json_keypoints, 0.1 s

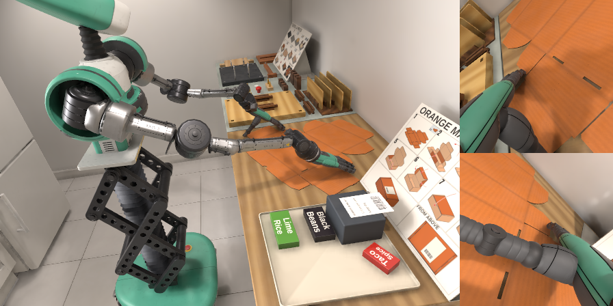R 698 -157 864, 2 1 -100, 98 22 2, 96, tips 122 1 32, 27 145 95, 4 155 100, -18 145 98, -39 125 83. L 531 176 883, -19 -3 -98, -96 -20 19, 96, tips 17 31 114, 27 -145 95, 5 -159 95, -17 -145 97, -39 -125 83. Base. Camera 375 -978 1549, 0 84 -54, 99 -8 -12
{"right": {"points": [695.2, -157.6, 983.6, 641.0, -169.7, 862.4, 754.2, -144.1, 864.8], "thumb": [121.9, 0.7, 31.6], "index": [27.0, 144.7, 94.9], "middle": [3.8, 154.8, 99.9], "ring": [-17.6, 145.1, 97.7], "little": [-38.7, 125.1, 82.8]}, "left": {"points": [553.5, 179.5, 1000.9, 475.4, 164.5, 893.9, 586.9, 187.6, 872.1], "thumb": [16.7, 31.0, 114.1], "index": [26.7, -145.0, 94.5], "middle": [4.8, -158.5, 95.0], "ring": [-17.4, -145.0, 97.3], "little": [-38.6, -125.1, 83.0]}, "base": [0.0, 0.0, 0.000]}

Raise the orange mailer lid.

{"right": {"points": [696.0, -158.2, 977.2, 639.1, -170.8, 857.4, 752.2, -145.2, 857.1], "thumb": [121.8, 0.3, 32.2], "index": [27.2, 143.6, 96.0], "middle": [3.7, 145.2, 110.3], "ring": [-17.9, 144.5, 97.5], "little": [-38.3, 124.7, 83.7]}, "left": {"points": [557.2, 180.9, 998.0, 476.3, 164.5, 893.3, 587.1, 188.4, 868.3], "thumb": [16.7, 31.2, 114.0], "index": [26.7, -141.0, 99.5], "middle": [3.8, -151.5, 104.0], "ring": [-17.3, -144.9, 97.4], "little": [-38.7, -125.4, 82.8]}, "base": [0.0, -0.2, 0.000]}
